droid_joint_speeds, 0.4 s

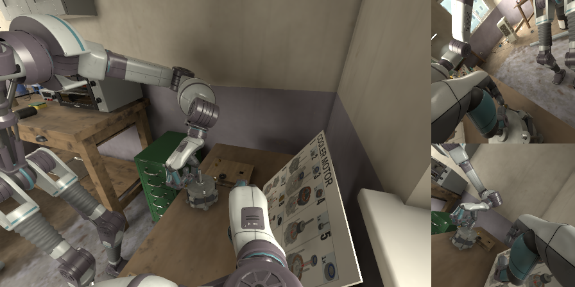R joints 77 30 -42 72 119 -80 -76, 771 -64 169, -9 56 -82, -14 81 57, 19, tips 24 31 133, 25 86 135, 8 54 93. L joints 83 52 -73 115 97 -63 -68, 558 86 79, 17 -9 -98, 47 88 0, 0, tips 24 -47 133, 27 -71 135, 9 -55 82. Torso joints 458. Base. Camera 811 -360 535, -27 82 -51, 96 28 -4

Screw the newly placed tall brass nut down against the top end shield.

[0.00, 0.00, 0.00, 0.00, 0.00, 0.00, 0.00, 0.84, 0.000, 0.000, 0.000, 0.000, 0.000, 0.000, 0.000, 0.000, 0.000, -0.08, 0.12, 0.02, 0.20, -0.41, 0.33, 0.78, 1.00, 0.000, 0.006, 0.001, -0.001, -0.010, 0.000, 0.000, 0.000, 0.000, 0.000, 0.000, 0.000, 0.000]
